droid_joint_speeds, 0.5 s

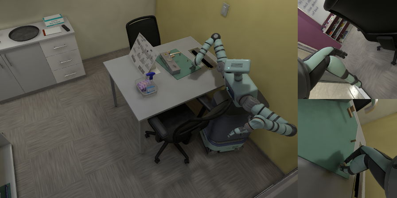R joints 45 125 -47 140 114 -110 158, 308 -477 34, -37 -4 -93, 11 -99 0, 2, tips 13 28 105, 14 49 106, 5 36 62. L joints -50 65 94 133 127 -88 39, 326 456 175, 0 0 -100, -100 0 0, 81, tips 13 10 103, 18 -89 104, 3 -89 105. Torso joints 83. Base. Camera 1088 1104 1440, -12 -65 -75, -99 16 2

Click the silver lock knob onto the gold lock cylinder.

[0.00, 0.00, 0.00, 0.00, 0.00, 0.00, 0.00, 1.00, 0.002, 0.009, -0.003, 0.002, -0.013, -0.005, 0.000, 0.000, -0.006, 0.00, 0.00, 0.00, 0.00, 0.00, 0.00, 0.00, 0.00, 0.000, 0.000, 0.000, 0.000, 0.000, 0.000, 0.000, 0.000, 0.000, 0.000, 0.000, 0.000, 0.000]
